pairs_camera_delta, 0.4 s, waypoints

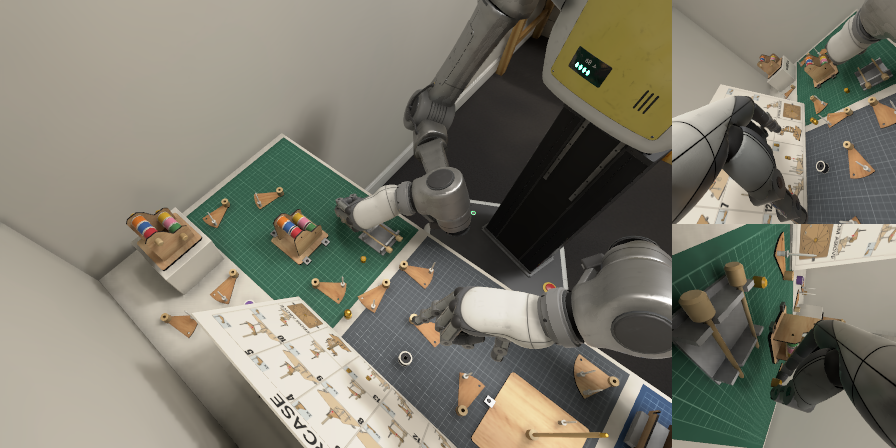R 19 -42 820, -51 -28 81, -78 56 -29, 0, tips 16 37 135, 17 61 136, 7 47 72, -11 45 64. L 182 164 548, -14 62 77, 93 34 -10, 74, tips 9 11 133, 16 -112 134, 7 -47 80, -11 -44 72. Base. Camera 737, -4 -50 -87

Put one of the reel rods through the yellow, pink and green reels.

R: position x=-28 y=-21 z=-33 rotation rx=-13.1 ry=+3.0 rz=-7.4 grip=-1 thumb thumb_x=+1 thumb_y=+7 thumb_z=-1 index index_x=+1 index_y=-6 index_z=-2 middle middle_x=+0 middle_y=+0 middle_z=+2 ring ring_x=+0 ring_y=+0 ring_z=+2 | L: position x=+0 y=+0 z=+0 rotation rx=-0.1 ry=+0.0 rz=+0.0 grip=-1 thumb thumb_x=+0 thumb_y=+0 thumb_z=+0 index index_x=+1 index_y=+0 index_z=+0 middle middle_x=+0 middle_y=+0 middle_z=+0 ring ring_x=+0 ring_y=+0 ring_z=+0 | base forward=+0 left=+0 turn_left=+0.0
